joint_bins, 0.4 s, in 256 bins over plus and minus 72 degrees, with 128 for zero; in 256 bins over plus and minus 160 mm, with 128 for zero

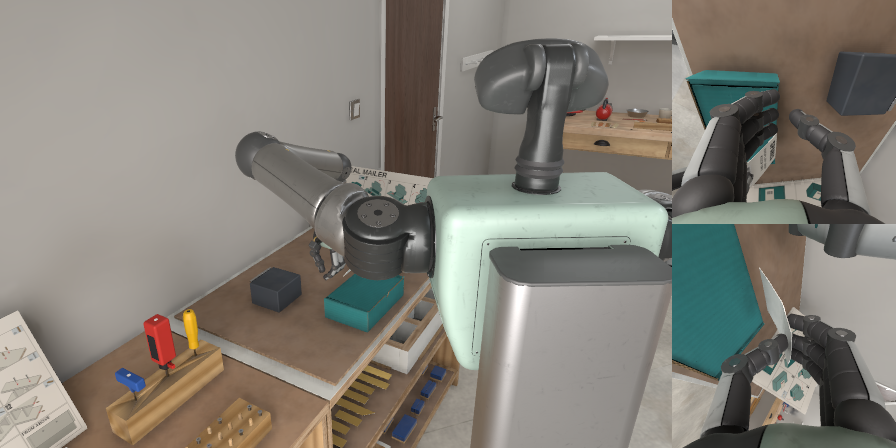R joints 78 -1 -109 83 -11 -53 94, 632 236 992, 78 44 -44, 24 44 86, 0, tips 0 -3 141, 23 12 146, 0 9 144, -23 11 147. L joints 110 45 -126 94 -70 6 14, 569 356 985, 6 11 -99, 52 84 12, 11, tips 0 15 145, 23 -14 147, 0 -14 147, -23 -14 147. Torso joints 803. Base. Camera -633 275 1654, 91 4 -40, 3 -100 -3

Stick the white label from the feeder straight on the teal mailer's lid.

127 127 123 125 127 130 128 0 128 128 128 128 128 128 128 128 128 128 128 128 125 124 128 121 130 129 126 24 128 128 128 128 128 128 128 128 128 128 128 128 127 128 128 128
